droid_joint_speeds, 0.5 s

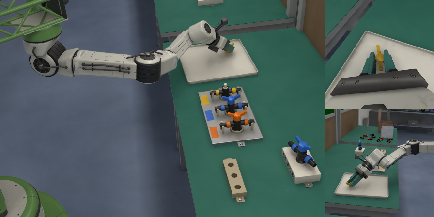R joints 50 84 -96 81 54 -42 -138, 1095 -149 835, 75 7 -66, 9 -100 0, 25. Torso joints 236. Base. Camera -158 -1506 1886, 43 68 -60, 80 -59 -8

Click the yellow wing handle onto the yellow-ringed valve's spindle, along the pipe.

[0.30, 0.16, 0.09, 0.42, -0.16, -0.39, 0.47, 1.00, -0.003, 0.000, 0.000, 0.000]
